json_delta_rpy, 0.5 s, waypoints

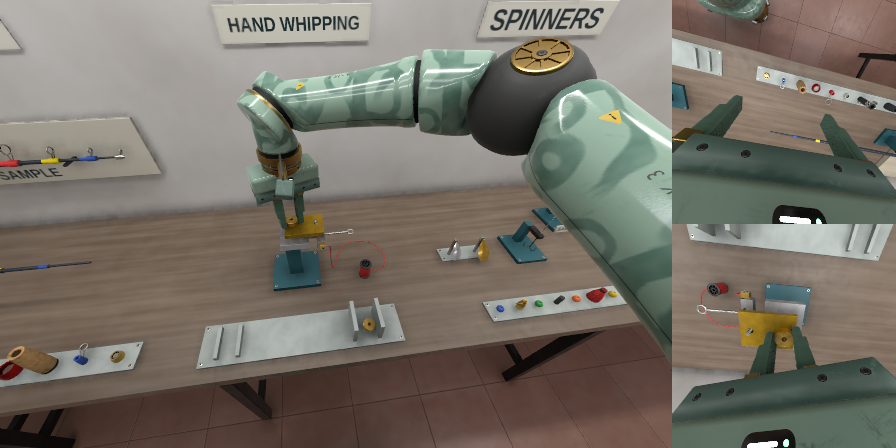R 544 25 179, 0 0 -100, -30 95 0, 23. L 374 431 283, 0 0 -100, 0 100 0, 110. Base. Head -8 45. Camera 176 -11 524, 70 -10 -71, -14 -99 0

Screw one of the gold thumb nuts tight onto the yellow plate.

{"right": {"position": {"x": 0.5, "y": 0.4, "z": -0.1}, "rotation": {"roll": -0.1, "pitch": 0.0, "yaw": -66.3}, "grip": 0.00}, "left": {"position": {"x": -0.1, "y": -0.1, "z": 0.1}}, "base": {"forward": 0.1, "left": 0.0, "turn_left": 0.0}}
